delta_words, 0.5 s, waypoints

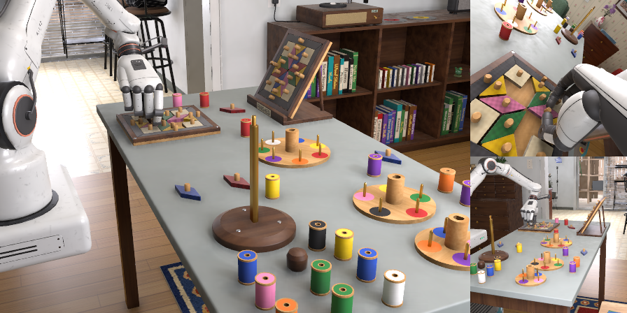R -234 468 1411, 3 100 -5, 43 -5 -90, 2, tips 24 48 154, 26 80 157, 9 64 88, -15 60 80, -31 59 73. Base. Camera 1246, -1 37 93, 100 1 0

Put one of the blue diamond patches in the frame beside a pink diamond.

R right 3 up 32 near 10 open 10t501494500i499511499m500498514r501497509l501497508 B500500500
